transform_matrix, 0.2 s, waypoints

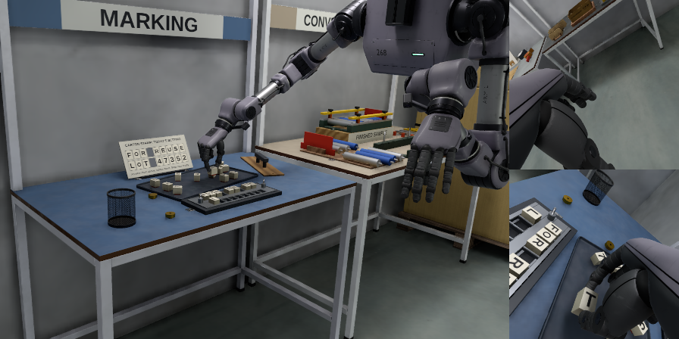R 349 -539 79, -1 -1 -100, 98 18 -1, 13, tips 14 27 124, 22 65 125, 5 44 65, -12 41 57, -27 38 52. L 380 330 260, 0 0 -100, -91 -42 -1, 96, tips 15 12 123, 26 -105 124, 5 -106 125, -16 -106 122, -40 -102 103. Base. Camera 1109 854 501, -54 -80 -26, -83 55 5
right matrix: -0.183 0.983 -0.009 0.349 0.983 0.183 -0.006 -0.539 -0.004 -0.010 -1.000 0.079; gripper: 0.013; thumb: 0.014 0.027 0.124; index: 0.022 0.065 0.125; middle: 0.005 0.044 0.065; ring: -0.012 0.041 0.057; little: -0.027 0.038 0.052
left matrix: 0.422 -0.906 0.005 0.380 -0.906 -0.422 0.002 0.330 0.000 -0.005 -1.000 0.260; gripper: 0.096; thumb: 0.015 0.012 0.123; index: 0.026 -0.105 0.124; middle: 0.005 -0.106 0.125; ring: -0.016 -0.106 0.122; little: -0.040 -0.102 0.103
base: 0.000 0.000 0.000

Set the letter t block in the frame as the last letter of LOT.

right matrix: -0.001 1.000 -0.001 0.356 1.000 0.001 -0.003 -0.501 -0.003 -0.001 -1.000 0.081; gripper: 0.000; thumb: 0.018 0.040 0.121; index: 0.021 0.053 0.122; middle: 0.005 0.045 0.063; ring: -0.012 0.042 0.056
left matrix: 0.410 -0.912 -0.003 0.380 -0.912 -0.410 0.002 0.330 -0.004 0.002 -1.000 0.260
base: 0.000 0.000 0.001
